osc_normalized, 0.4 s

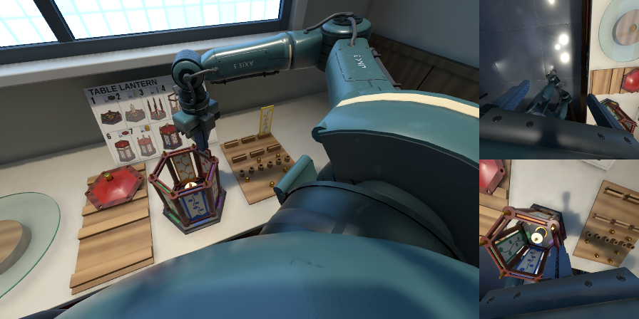R 416 -289 999, 0 1 -100, 5 -100 -1, 3. L 299 332 1200, -1 0 -100, 70 -71 0, 110. Base. Head -49 48. Camera 81 -60 1371, 44 -51 -74, -76 -66 0

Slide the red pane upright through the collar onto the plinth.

[0.009, 0.010, -0.042, -0.019, 0.001, 0.000, 1.00, 0.000, 0.000, 0.000, 0.000, 0.000, 0.000, -1.00, 0.000, 0.000, 0.000, 0.000, 0.000]
